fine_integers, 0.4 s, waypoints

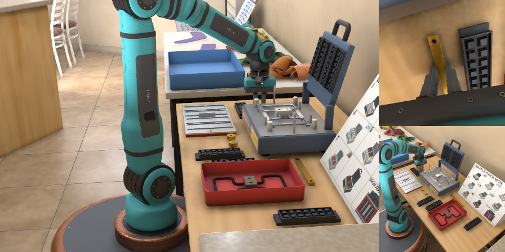R 327 418 15, 0 0 -100, -92 -40 0, 15. Camera 764 -1367 639, -35 87 -35, 93 36 -3
32701,41801,1500,26260,-17194,-8,1541

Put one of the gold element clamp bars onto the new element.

33764,39849,9721,22151,-22310,82,30
